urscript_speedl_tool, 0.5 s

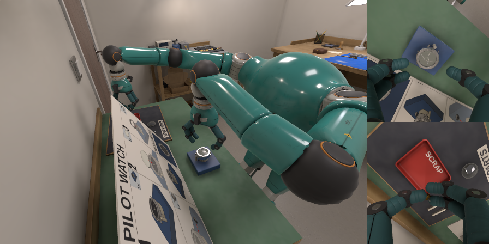R -275 383 669, 0 100 0, 97 0 -24, 0, tips 0 -11 129, 12 5 130, -12 8 131. L 47 386 422, 0 100 -1, 79 0 -62, 56, tips 0 37 135, 12 -36 136, -12 -36 136. Base. Camera 479, -3 57 82, 100 5 0

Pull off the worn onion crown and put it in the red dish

speedl(in_tool([0.000, 0.000, 0.117, 0.00, 0.00, 0.00]), a=5) # right
rq_move(255) # right
set_thumb([0.000, 0.000, 0.000]) # right
set_index([0.000, 0.000, 0.000]) # right
set_middle([0.000, -0.004, -0.002]) # right
speedl(in_tool([0.000, 0.000, 0.073, 0.00, 0.01, 0.36]), a=5) # left
rq_move(141) # left
set_thumb([0.000, 0.000, 0.000]) # left
set_index([0.000, 0.000, 0.000]) # left
set_middle([0.000, 0.000, 0.000]) # left
set_base([0.000, 0.000, 0.000])
